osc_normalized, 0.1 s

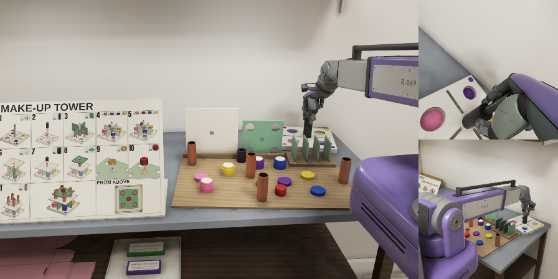R 786 -6 90, 3 -1 -100, 100 -1 3, 22, tips 16 29 122, 23 67 123, 6 66 123, -8 29 64, -17 31 56. Base. Camera -376 524 538, 91 -13 -39, -14 -99 -1

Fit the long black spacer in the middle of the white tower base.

[0.000, 0.000, 0.000, 0.000, 0.000, 0.000, 0.82, -0.013, -0.056, 0.019, 0.000, 0.025, 0.006, -0.006, 0.031, 0.012, 0.000, 0.000, 0.000, -0.009, 0.000, -0.006, 0.000, 0.000, 0.000]
